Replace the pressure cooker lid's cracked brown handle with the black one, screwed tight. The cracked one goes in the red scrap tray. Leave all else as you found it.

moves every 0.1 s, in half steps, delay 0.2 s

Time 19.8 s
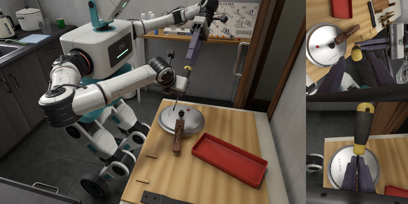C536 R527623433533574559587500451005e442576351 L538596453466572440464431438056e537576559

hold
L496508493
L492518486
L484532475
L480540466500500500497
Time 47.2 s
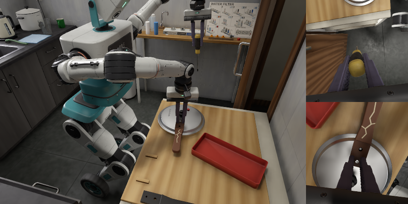C536 R529658427500600500404500527015e477562380 L557600511508599488404511526029e513549582

R500500500
R500500500500500500485
hold
hold
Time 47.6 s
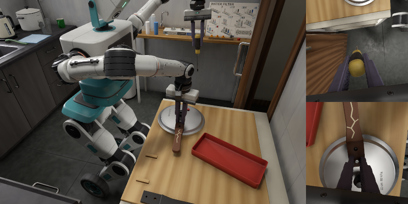C536 R529658427500600500410500544015e477562380 L557600511508599488404511526029e513549582

hold
R500500500500492500500
R500500500500454500500e500502500
R500500500500414500500
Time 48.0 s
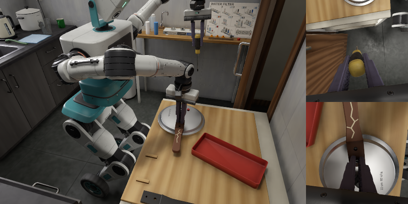C536 R529658427500600500409500542008e477562380 L557600511508599488404511526029e513549582

R500500500500394500500
R500500500500390500500
R500500500500390500500
R500500500500390500500
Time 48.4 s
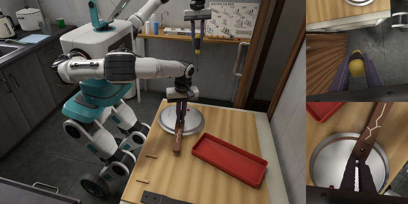C536 R529658427500600500404500472008e477565378 L557600511508599488404511526029e513549582

R500500500500390500500
R500500500500390500500e501510496
R500500500500390500500
R500500500500390500500
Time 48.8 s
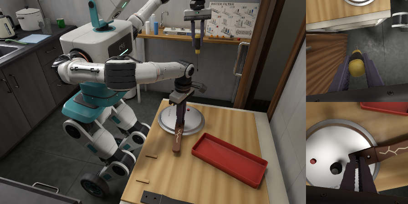C536 R529658427500600500456500410008e477568377 L557600511508599488404511526029e513549582

R500500500500390500500
R500500500500390500500
R500500500500390500500
R500500500500390500500e499506498
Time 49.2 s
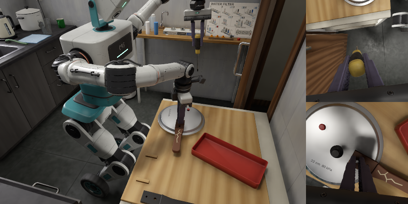C536 R529658427500600500536500407008e477572376 L557600511508599488404511526029e513549582

R500500500500390500500
R500500500500390500500
R500500500500390500500
R500500500500390500500
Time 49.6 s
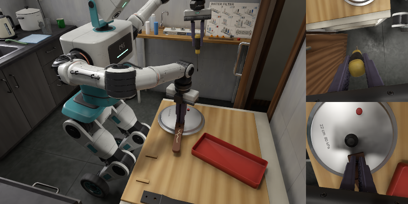C536 R529658427500600500589500454008e477573375 L557600511508599488404511526029e513549582

R500500500500390500500
R500500500500390500500e499506498
R500500500500390500500
R500500500500390500500
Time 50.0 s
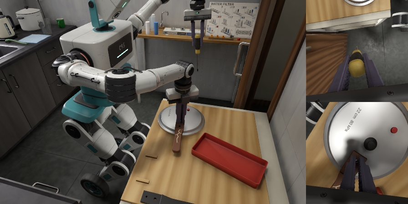C536 R529658427500600500594500534008e477576374 L557600511508599488404511526029e513549582

R500500500500390500500
R500500500500390500500e503500503
R500498500498390501500
R500496500498388501500
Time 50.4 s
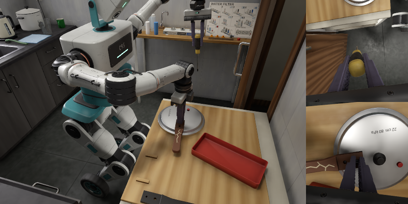C536 R529658427500600500529500596008e477577374 L557600511508599488404511526029e513549582

R500496500500388500500
R500494500500398500500
R500494500500436500500
hold
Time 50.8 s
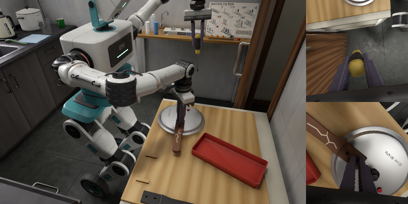C536 R529658427500600500450500587008e477579374 L557600511508599488404511526029e513549582

hold
hold
R500500500500500500500
hold
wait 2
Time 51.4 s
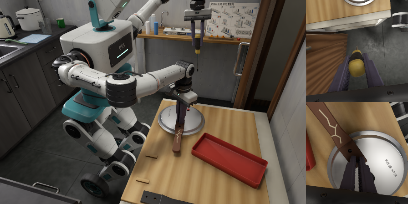C536 R529658427500600500442500581008e477579374 L557600511508599488404511526029e513549582

R500500500
hold
hold
hold
R500500500500500500510
R500500500500500500507
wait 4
R500500500500510500500
R500498500500550500500
